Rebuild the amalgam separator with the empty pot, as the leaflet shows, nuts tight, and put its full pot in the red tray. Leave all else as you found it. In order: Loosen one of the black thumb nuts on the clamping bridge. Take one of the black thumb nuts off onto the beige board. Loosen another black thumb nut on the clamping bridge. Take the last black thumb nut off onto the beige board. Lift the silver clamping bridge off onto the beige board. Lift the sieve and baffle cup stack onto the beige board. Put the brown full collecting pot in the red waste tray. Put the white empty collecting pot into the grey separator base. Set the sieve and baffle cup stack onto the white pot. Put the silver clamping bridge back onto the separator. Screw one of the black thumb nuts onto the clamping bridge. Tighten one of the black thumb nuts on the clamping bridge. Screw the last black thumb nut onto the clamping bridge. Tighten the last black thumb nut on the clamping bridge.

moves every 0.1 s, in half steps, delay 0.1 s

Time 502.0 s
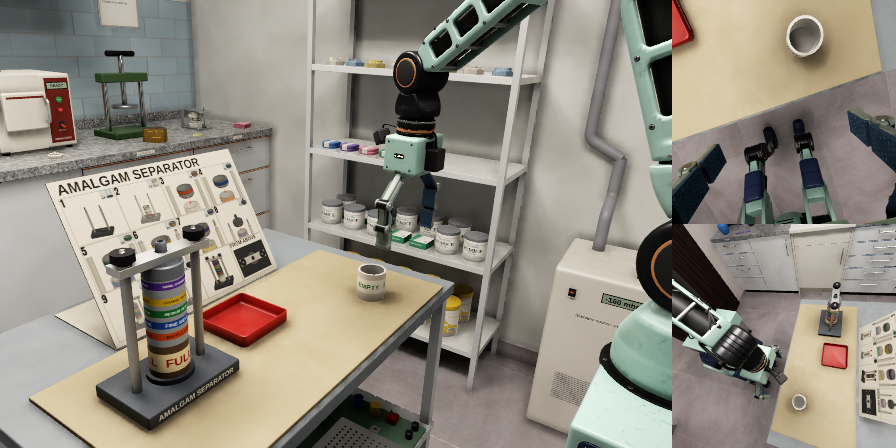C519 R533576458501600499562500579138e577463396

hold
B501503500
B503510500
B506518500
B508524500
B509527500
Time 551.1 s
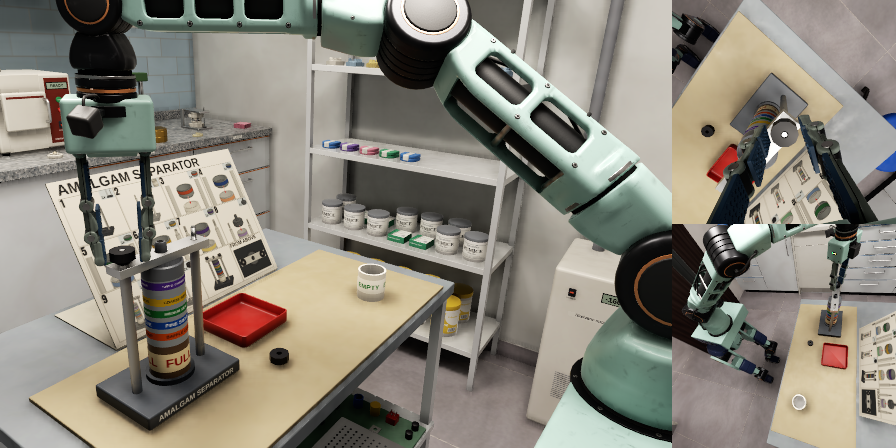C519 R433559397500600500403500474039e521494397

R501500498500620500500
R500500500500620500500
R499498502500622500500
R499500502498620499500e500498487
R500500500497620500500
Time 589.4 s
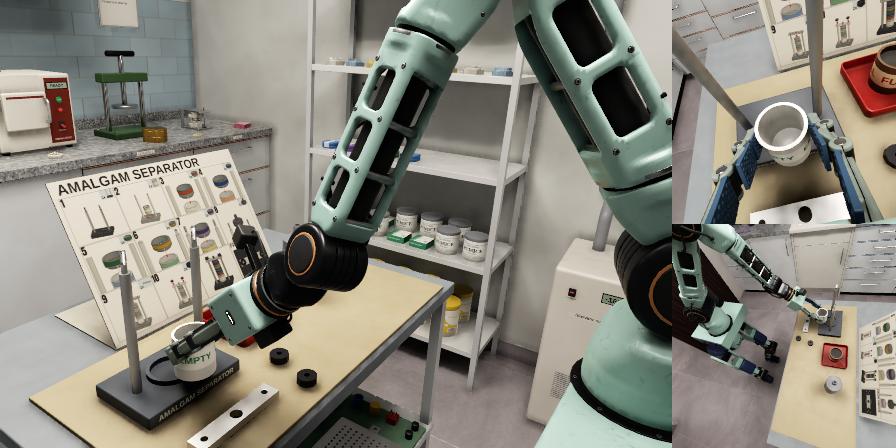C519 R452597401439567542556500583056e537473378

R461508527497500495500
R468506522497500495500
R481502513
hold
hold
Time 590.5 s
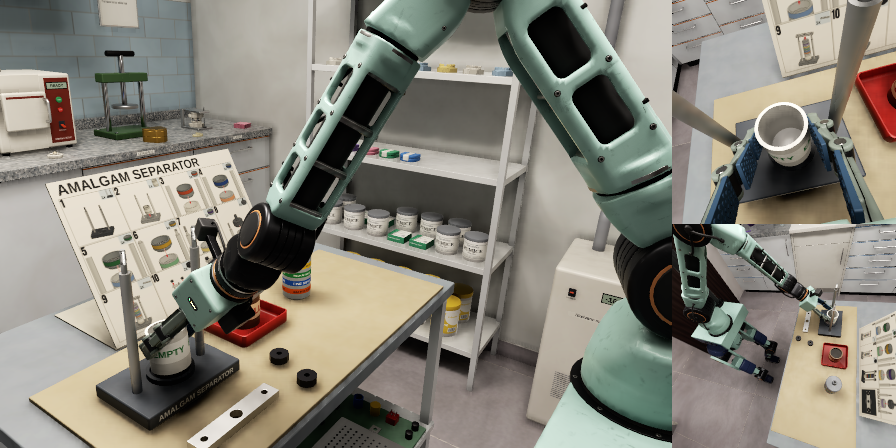C519 R442599407442571539555500583056e532476379

R496506502
R496504502
R499504502500500503500
R503506500503500505500
R506508500506500508500
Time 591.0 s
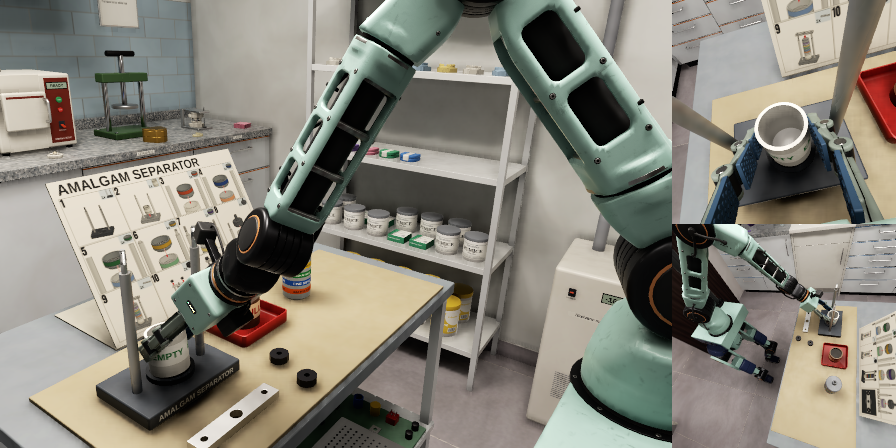C519 R442600408441571539555500583056e531477380

R505506497507500511500
R505506497505500510500
R503506497e493508515
R501506498e495506512
R500506500e496504505
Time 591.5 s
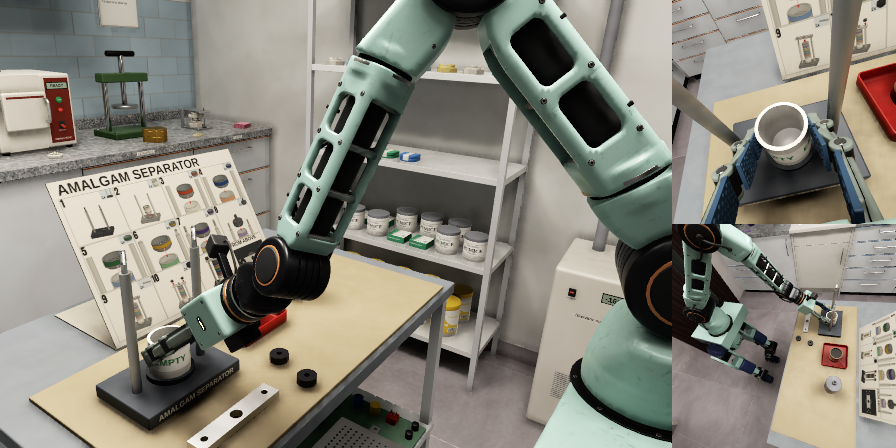C519 R443602407436564543556500583056e529480383

R500506500e496506502
R500510500e496506502
R500512500e494506500
R500500500500500500500
hold
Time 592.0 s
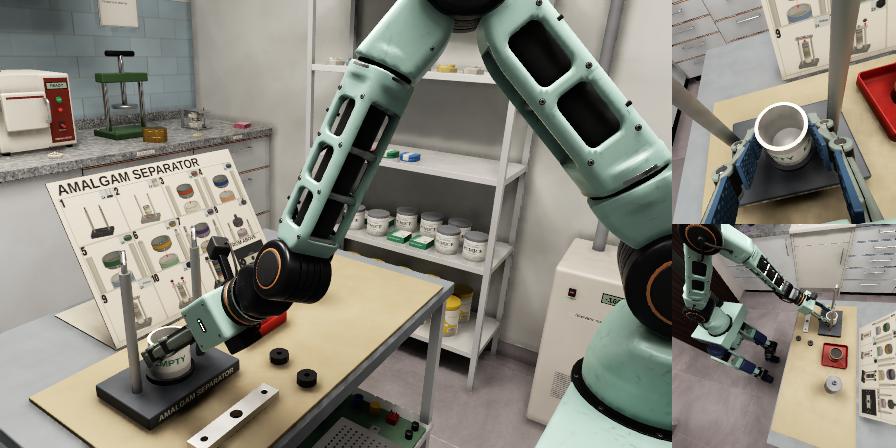C519 R443602407436564543556500583056e528480384

hold
hold
hold
hold
R498502499498500499512
hold
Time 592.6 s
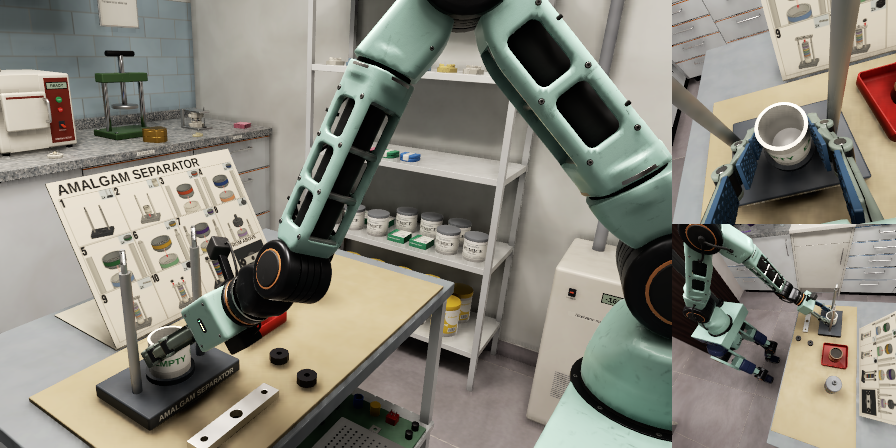C519 R443602407436564543556500583057e529480384

R500500500
hold
R505496497
R518482489
R533470483500500500512
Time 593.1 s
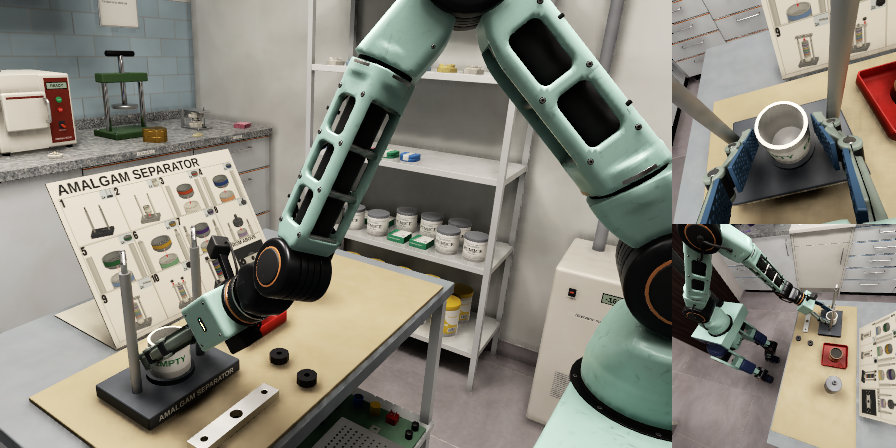C519 R444602407436565542556500583068e529480384

R549468492500502500500
R561476512500508500500
R576488546501514498500
R584498574501518498500
R583504597500520500500
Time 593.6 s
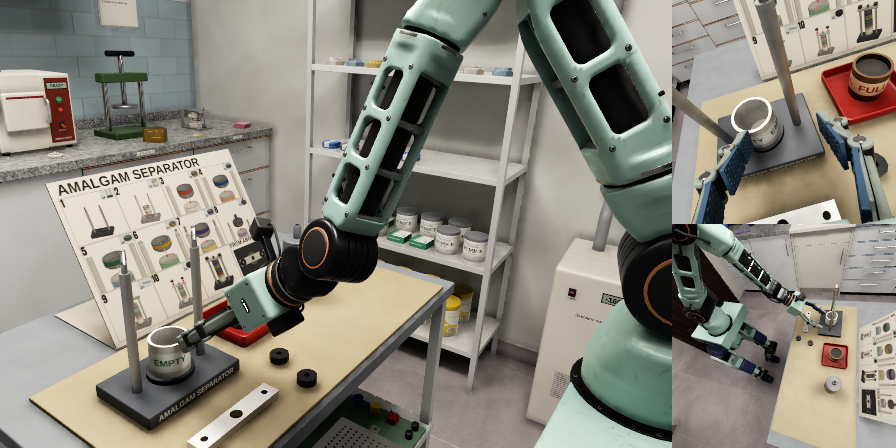C519 R460596411440565547561500579080e539472381

R576506609500520500500
R569508616500520500500e525500545
R563508617500520500500e522504548
R561508620500522500500e519508545
R558508620501522498500e516510543
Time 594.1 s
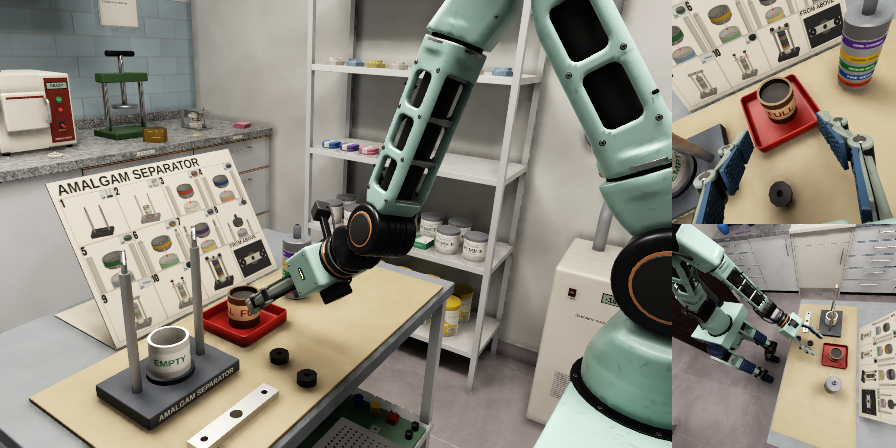C519 R480598441449565557575500566080e546471391

R556510613501520498500
R551508601500518500500
R537504574500512500500
R524502546500508500500
R509500521
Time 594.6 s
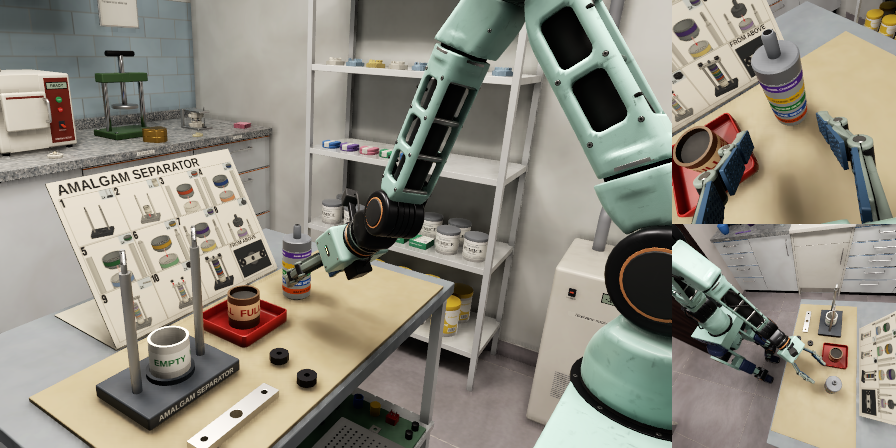C519 R492599467459565564584500554080e551473401

R502500504
hold
hold
R492512509
R483524523
R477536536
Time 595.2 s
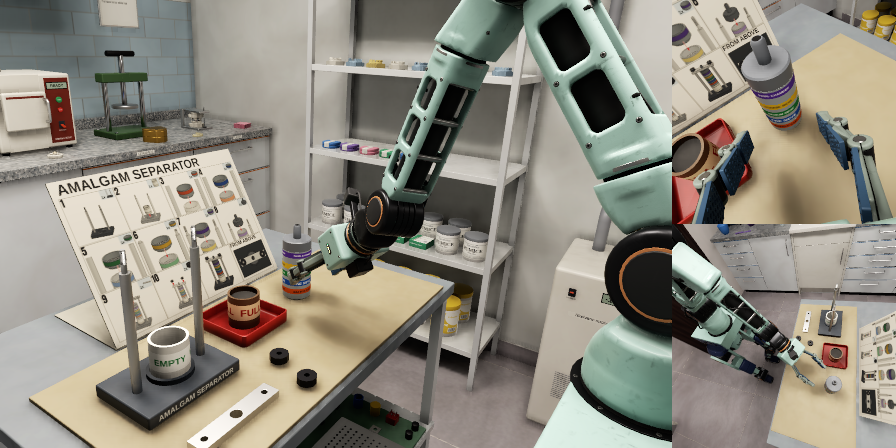C519 R493600469459565564585500553080e550475403

R475540539
R475540539
R477536536
R483530530
R486522522
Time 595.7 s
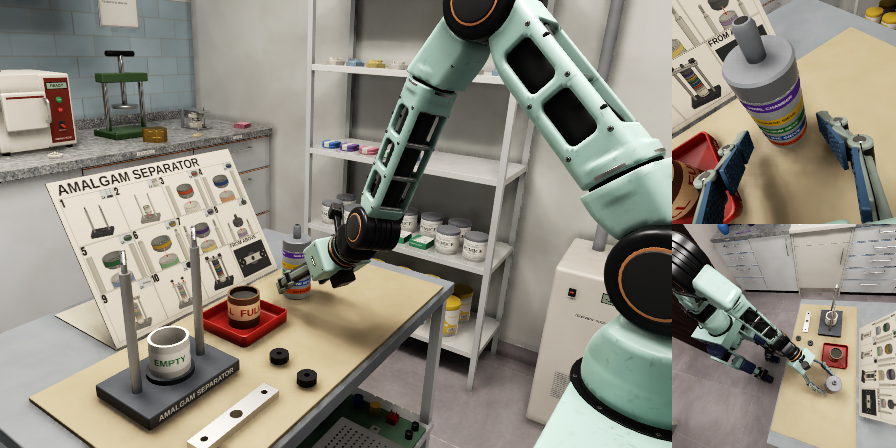C519 R486610479459565564585500553080e544485412

R492512512
hold
hold
R500498500501502498471
hold
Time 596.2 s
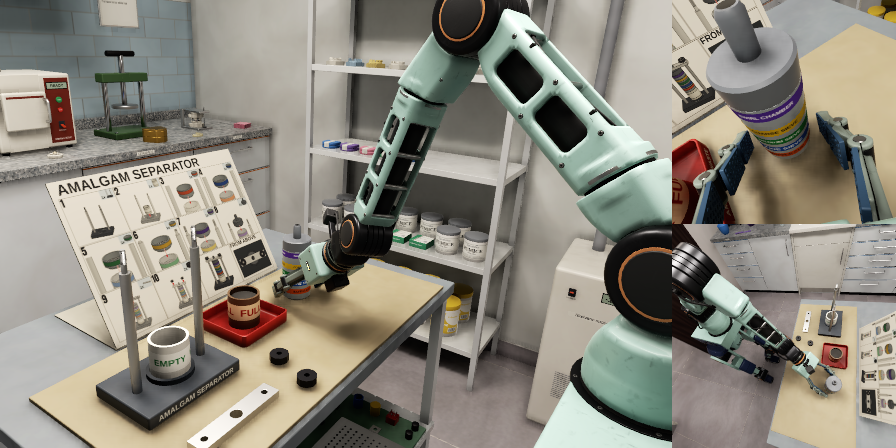C519 R484614482459565564585500553080e542488415

R498500499500500500500
hold
hold
hold
hold
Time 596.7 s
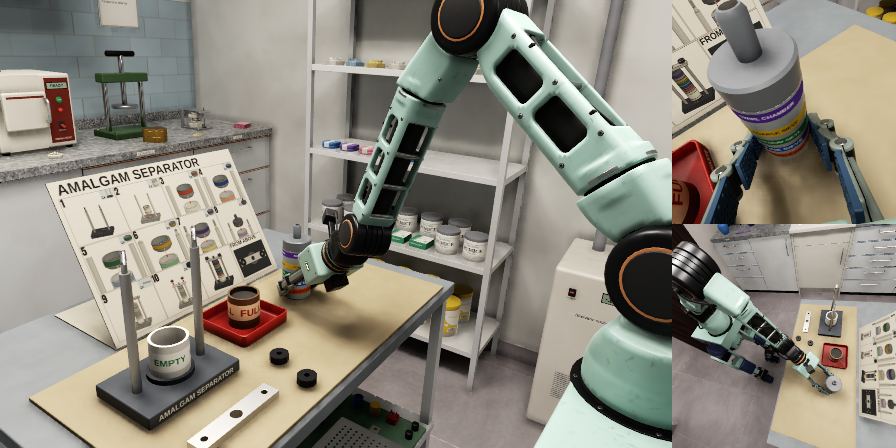C519 R484613482460565565585500553057e541488415

R500500500500500500491
hold
hold
hold
hold
R500486497
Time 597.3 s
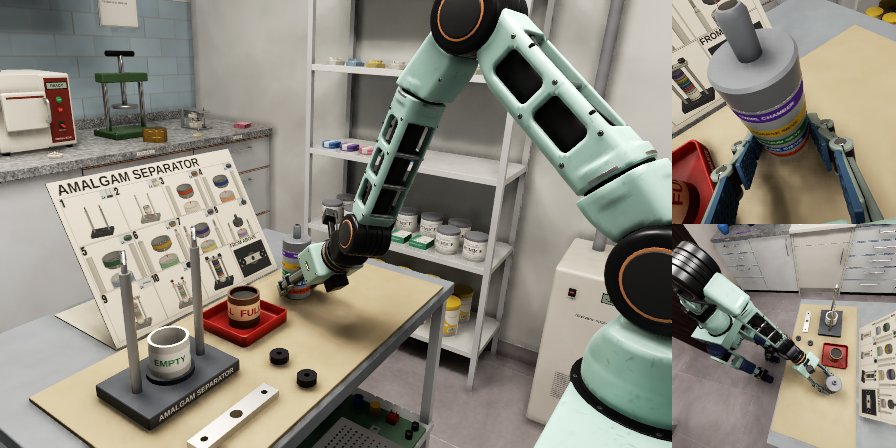C519 R484613482460565565585499553057e541488414

R499472489500498500500
R498462472502496501500
R498462453500494500500
R495460438500490500500
R494458427500488500500
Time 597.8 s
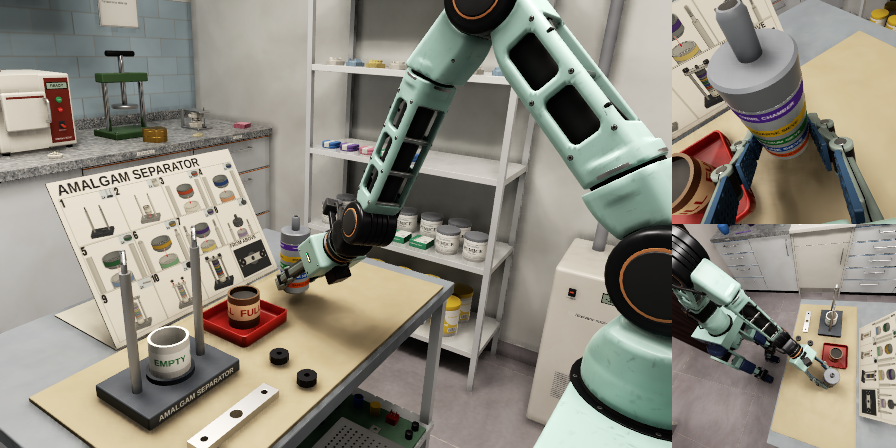C519 R484606474458565563583500556057e544482409

R494458421500488500500
R493458418500490500500
R492460420500490500500
R488464419500488500500
R482468419500488500500
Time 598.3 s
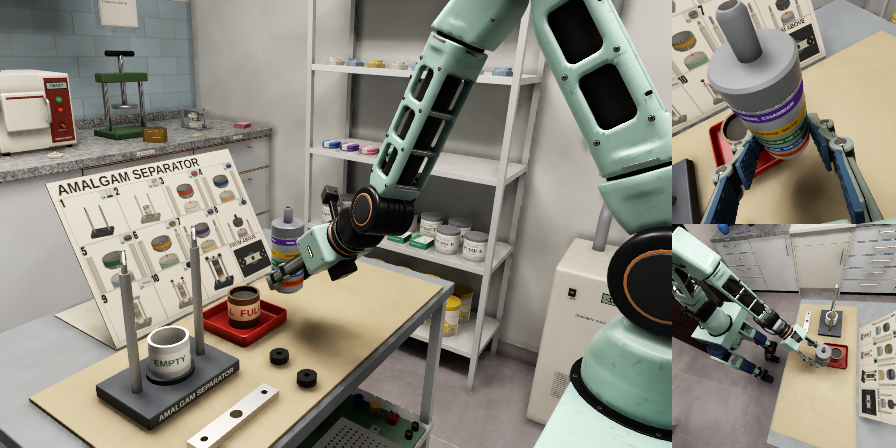C519 R482595453451565558576499564057e549471396

R476472417500488500500e517478462
R472478419500488500500e511484465
R471482420500488500500
R465486418499486502500
R461490419499488502500
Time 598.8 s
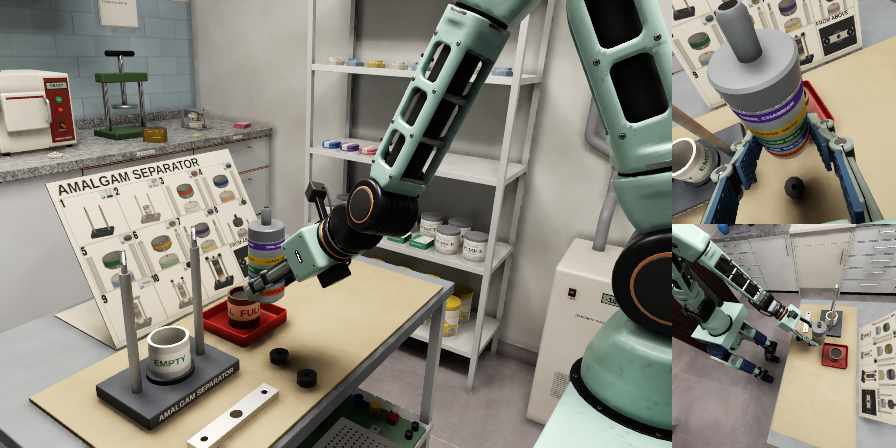C519 R475589430445565553569499573057e553466384

R458494423500488500500
R454496421500488500500
R454498421500488500500
R454500424500488500500
R458502435500490500500
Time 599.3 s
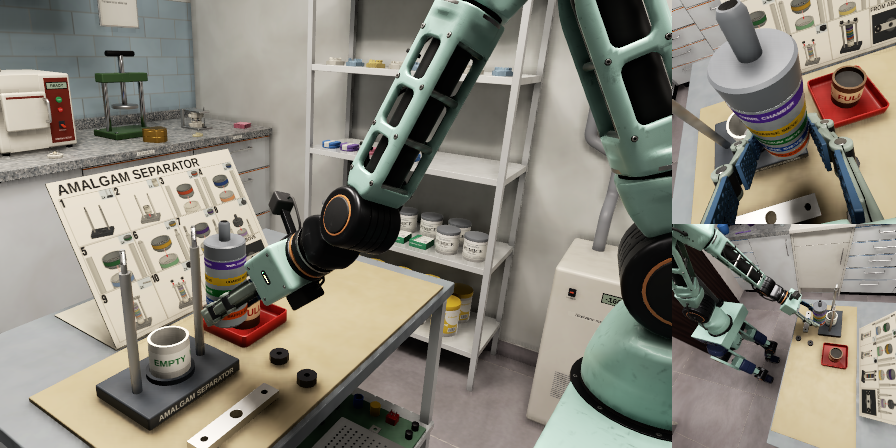C519 R463588409440565546560500580057e549466377

R459502449499490502500
R457504477
R452506501499496502500
R452510520
R455510528
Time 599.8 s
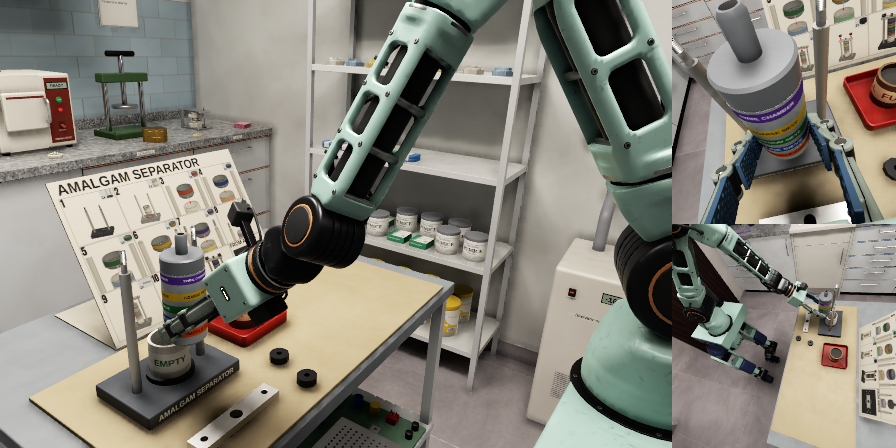C519 R450589402437565542555500583057e542469376

R464506524502500501500
R474504518
R487502510
hold
hold
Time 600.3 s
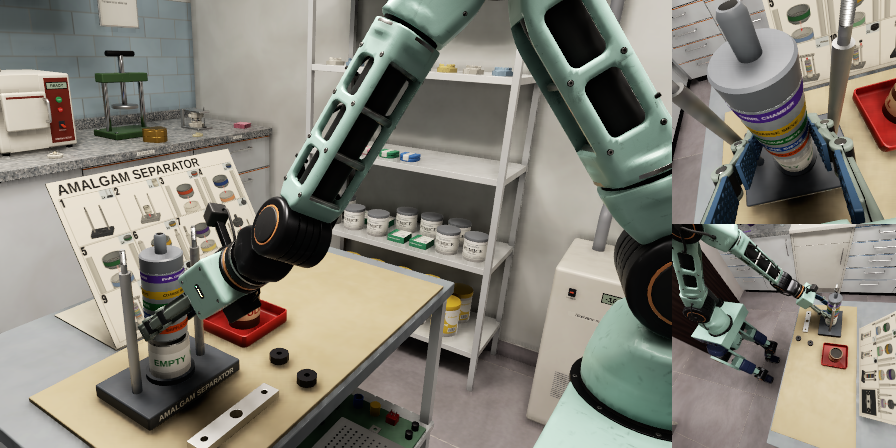C519 R443591407437565542555500583057e536473379

hold
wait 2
R501500498
R501504498
R500508500
R500510500
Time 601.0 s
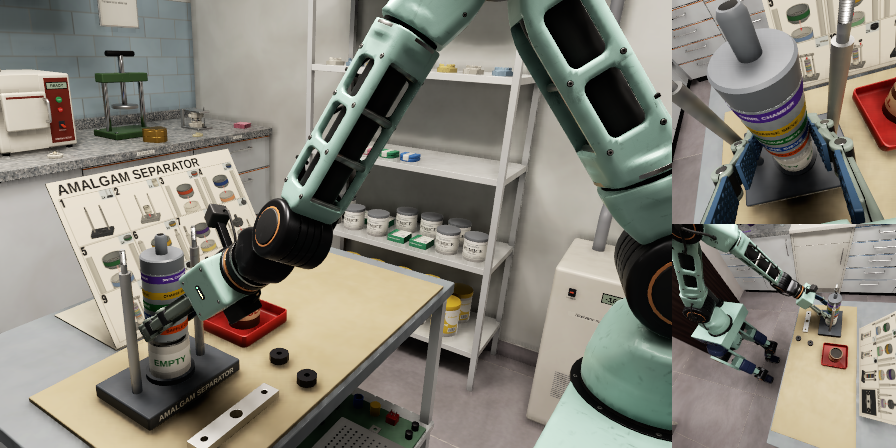C519 R443592407436565542556500583057e536473379

R500510500
R501506498
R500504500
R500504500e496504507
R500506500e495504509
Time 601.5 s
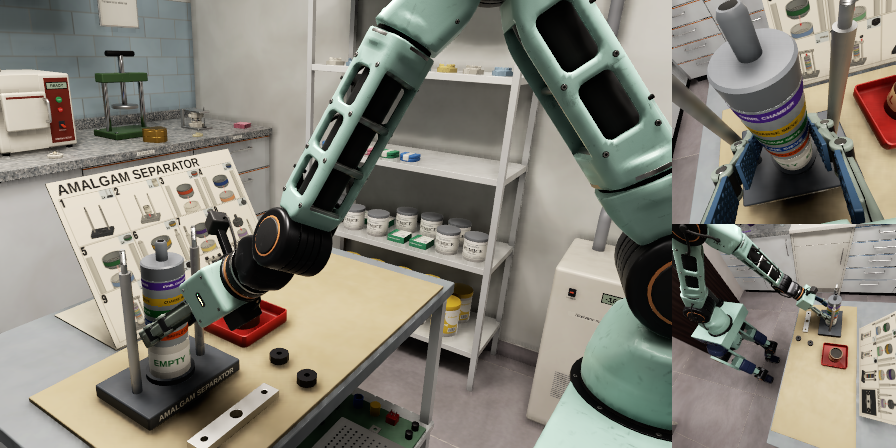C519 R443594407436564542555500583057e534474380

R500508500e495504506
R500500500e503500497
Re503500497
hold
hold
hold
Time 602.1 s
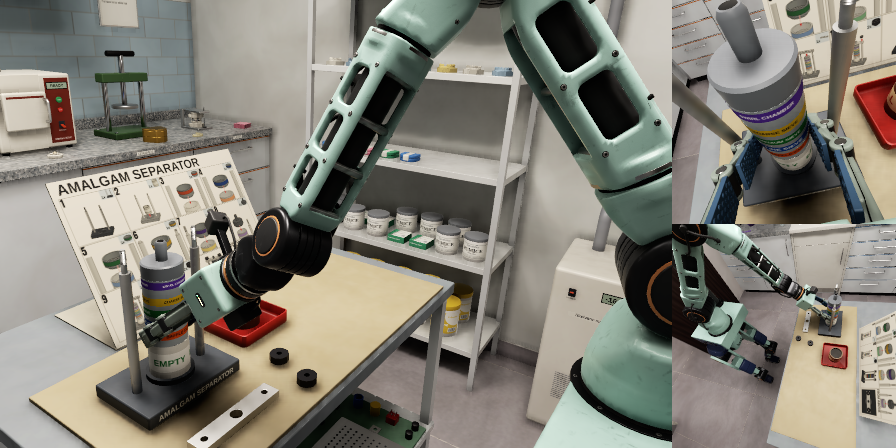C519 R443594407436564542555500583057e534474380

hold
R500500500500500500511
hold
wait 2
R508492496
R522480487
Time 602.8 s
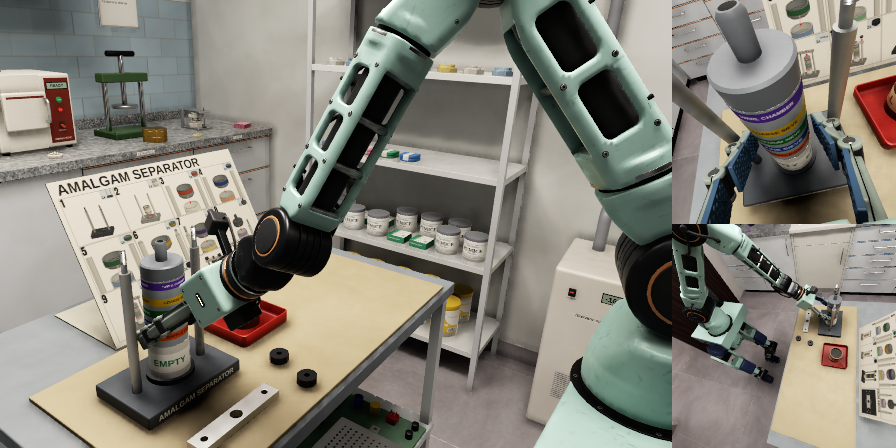C519 R443594407436564542555500583068e534474380

R532472478497494497500
R535476474495484493500
R532492478491468482482
R528512476488448471500
R529522478489434464500
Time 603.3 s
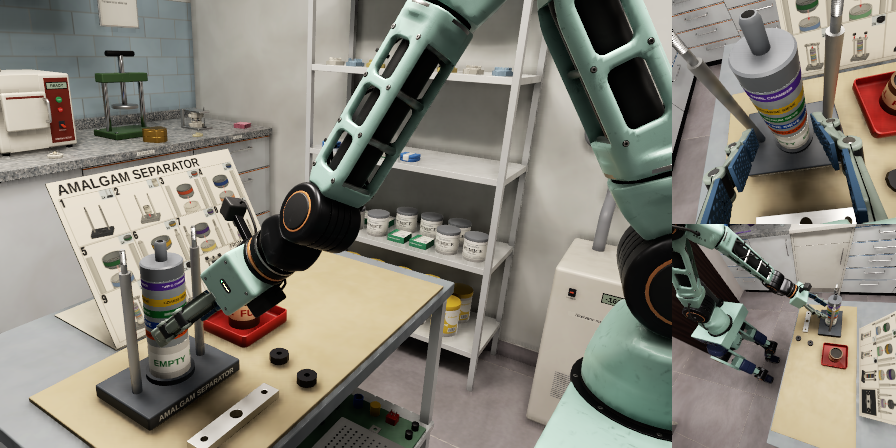C519 R451589401436570532544500590068e545468378

R531528482492428459500
R531530479497426458500
R531530479502424457500
R531528482508426460500
R533528483514428462500
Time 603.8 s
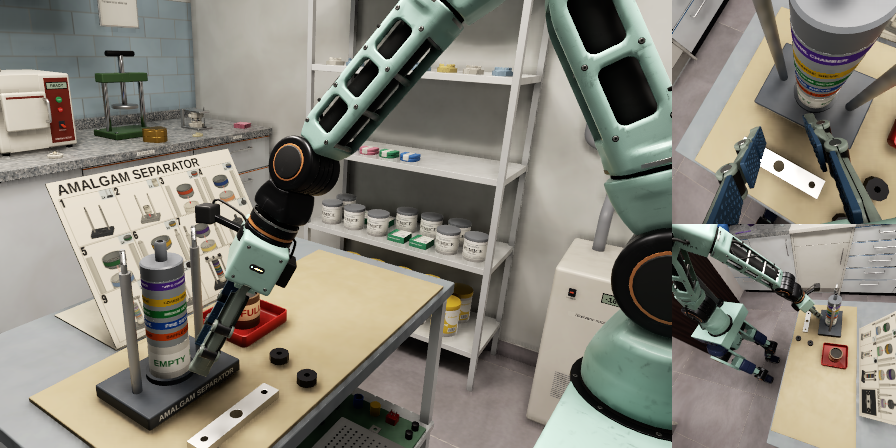C519 R459596396459591492480499598050e548469388

R531528482520428464500
R531528482523430467500
R526524485522440474500
R519516490520456483500
R512510495513474490500
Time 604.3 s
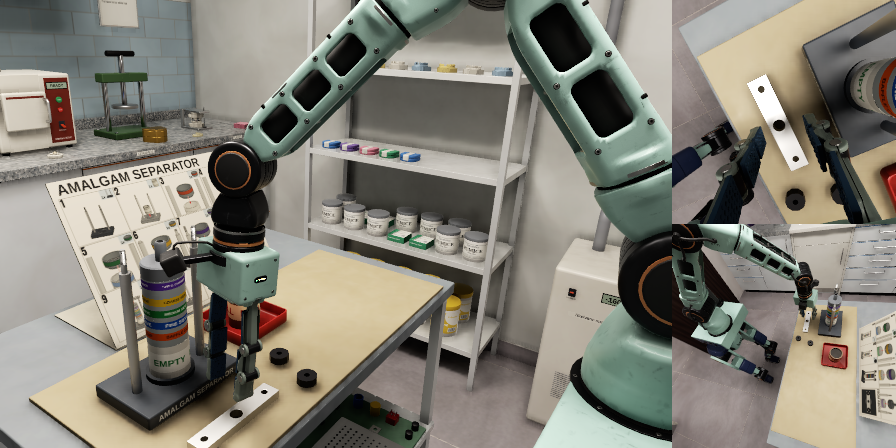C519 R467603392495600494425500566050e536475386

hold
R501500498501498498500
hold
R498500499
R500506500
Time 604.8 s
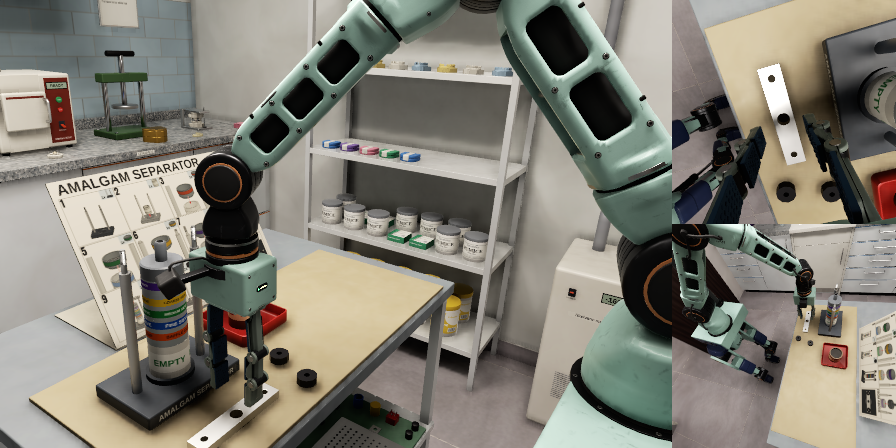C519 R469604391501600500418500557050e534476383

R500518500
R498530499499498502500
R498540499
R501540498
R501532498
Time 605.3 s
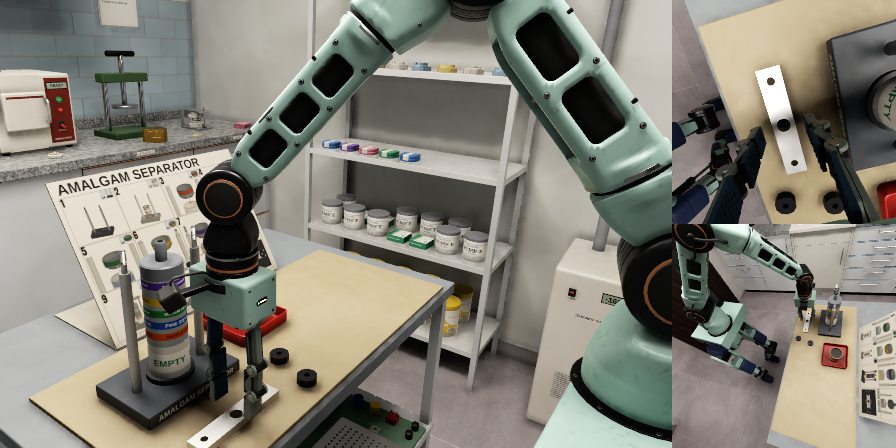C519 R469610391500600500417500556050e531478385

R500518500
R500508500
hold
hold
R500500500500500500473
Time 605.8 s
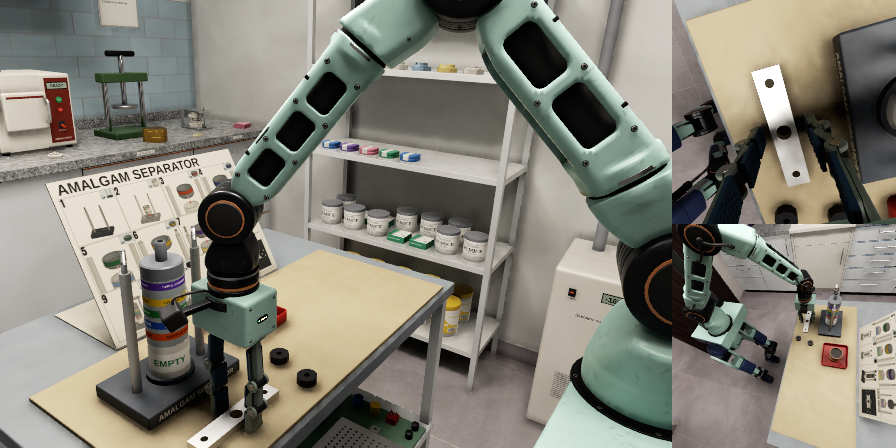C519 R469614391500600500417500556050e529480385

hold
hold
hold
hold
hold
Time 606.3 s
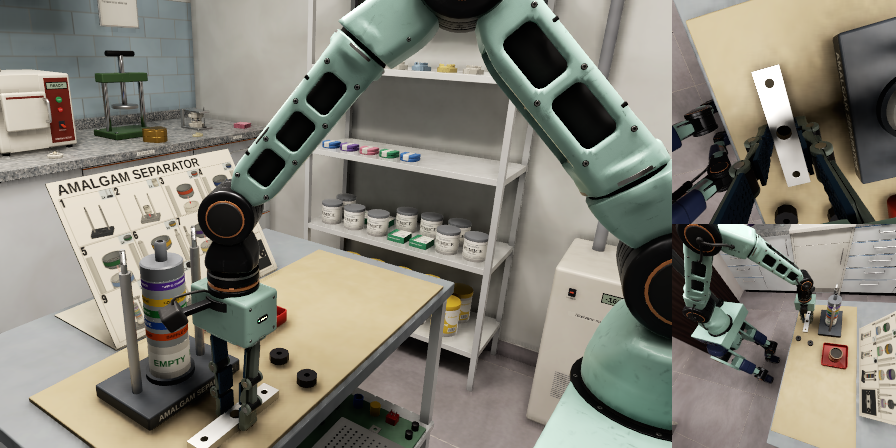C519 R469614391500600500417500556029e529480385

hold
R500500500500500500490
hold
hold
hold
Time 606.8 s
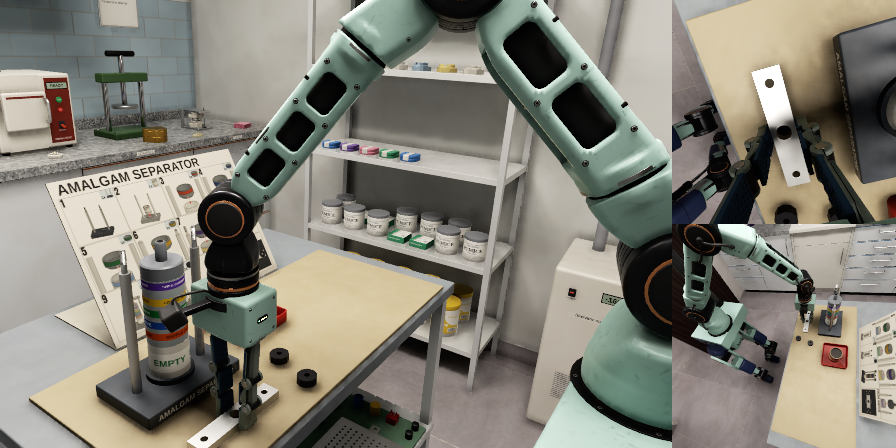C519 R469614391500600500417500556029e529480385

hold
R500478500
R499454502
R497422503
R493398505
R488382508
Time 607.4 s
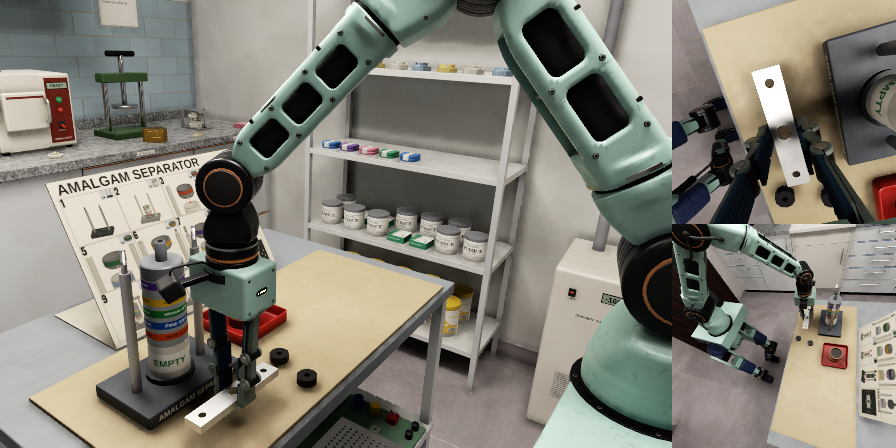C519 R468602391500600500417500556029e533476384

R482378511
R472378518
R465382523
R454388529
R445396537
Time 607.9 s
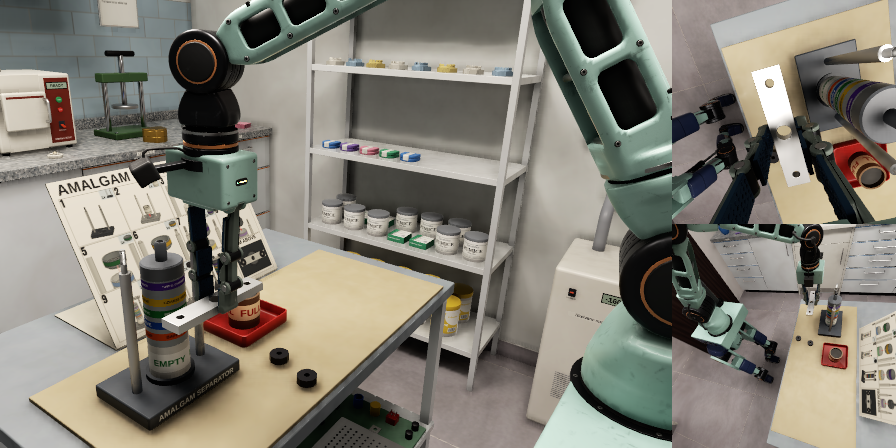C519 R462570395500600500417500556029e543469382

R433410545
R428426551
R434452547
R445476537
R463506521502502501500
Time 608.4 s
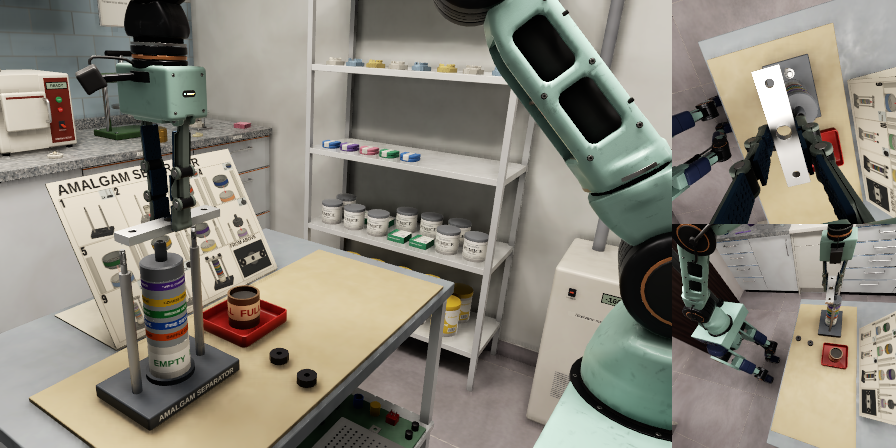C519 R445550407500600499417501556029e532478386

R482524511
R493520505
R499506502
hold
hold
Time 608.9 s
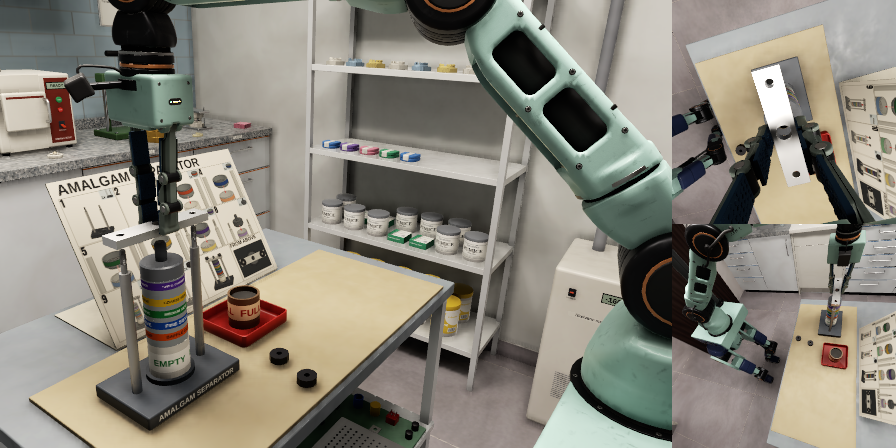C519 R441553410500600500418500557029e526483388

hold
R500502500
R500506500
R500508500
R499508502
R500510500
